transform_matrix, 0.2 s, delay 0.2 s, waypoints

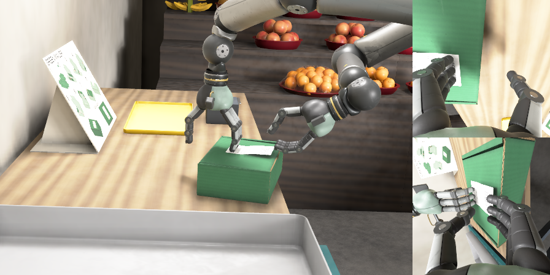R 482 69 903, 84 7 -54, -54 -4 -84, 22, tips 0 -21 145, 23 19 147, 0 19 147, -23 18 146. L 646 91 878, 2 0 -100, 100 8 2, 99, tips 0 60 145, 23 -58 147, 0 -57 146, -23 -58 147. Base. Camera 196 1544 1309, 29 -92 -27, -95 -32 4
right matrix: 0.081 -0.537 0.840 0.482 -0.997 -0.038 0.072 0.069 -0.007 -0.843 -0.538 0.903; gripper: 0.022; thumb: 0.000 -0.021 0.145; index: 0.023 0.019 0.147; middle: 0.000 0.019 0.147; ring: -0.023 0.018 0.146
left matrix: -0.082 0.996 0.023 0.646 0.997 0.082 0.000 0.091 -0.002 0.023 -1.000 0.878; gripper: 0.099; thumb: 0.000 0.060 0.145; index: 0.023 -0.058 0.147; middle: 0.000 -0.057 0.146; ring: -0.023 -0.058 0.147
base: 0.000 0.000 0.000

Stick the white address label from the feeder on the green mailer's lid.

right matrix: 0.080 -0.538 0.839 0.483 -0.997 -0.038 0.071 0.069 -0.006 -0.842 -0.539 0.901; index: 0.023 0.019 0.146; middle: 0.000 0.018 0.146
left matrix: -0.082 0.995 0.055 0.650 0.997 0.082 0.005 0.092 0.000 0.055 -0.998 0.871; gripper: 0.085; thumb: 0.000 0.059 0.145; index: 0.023 -0.053 0.147; middle: 0.000 -0.051 0.147; ring: -0.023 -0.051 0.148
base: 0.000 -0.001 0.000
